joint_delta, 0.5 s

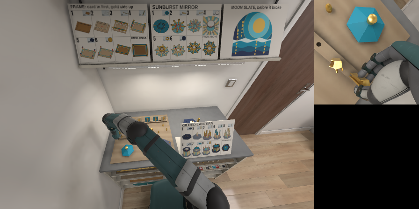R joints -51 70 52 57 -137, 513 499 925, 61 9 -79, -78 -9 -62, 13, tips 16 35 123, 24 63 125, 6 63 125. Torso joints 748. Base. Camera 23 174 1706, 74 1 -68, 1 -100 0

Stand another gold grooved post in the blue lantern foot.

R499483521492502487t500512496i499493498m500490496 B500500500
